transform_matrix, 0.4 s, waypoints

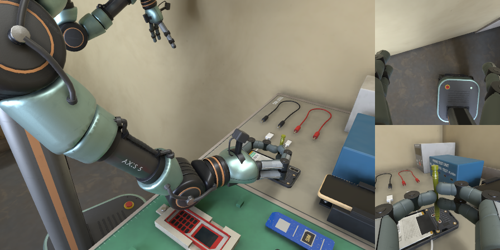R 328 -481 80, 99 -14 0, -14 -99 2, 0, tips 0 -10 130, 12 6 131, -12 7 131. L 439 242 161, 37 0 -93, 0 -100 0, 126, tips 0 75 145, 12 -74 147, -12 -74 147. Base. Camera -73 -733 398, 47 72 -51, 84 -54 0
right matrix: 0.005 -0.137 0.991 0.328 0.017 -0.990 -0.137 -0.481 1.000 0.017 -0.003 0.080; gripper: 0.000; thumb: 0.000 -0.010 0.130; index: 0.012 0.006 0.131; middle: -0.012 0.007 0.131
left matrix: 0.928 0.000 0.372 0.439 -0.001 -1.000 0.003 0.242 0.372 -0.003 -0.928 0.161; gripper: 0.126; thumb: 0.000 0.075 0.145; index: 0.012 -0.074 0.147; middle: -0.012 -0.074 0.147
base: 0.000 0.000 0.000

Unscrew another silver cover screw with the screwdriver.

right matrix: 0.000 0.222 0.975 0.328 0.015 -0.975 0.222 -0.480 1.000 0.015 -0.003 0.078; thumb: 0.000 0.006 0.121; index: 0.012 -0.012 0.116; middle: -0.012 -0.012 0.115
left matrix: 0.928 0.000 0.371 0.439 -0.001 -1.000 0.003 0.242 0.371 -0.004 -0.928 0.161
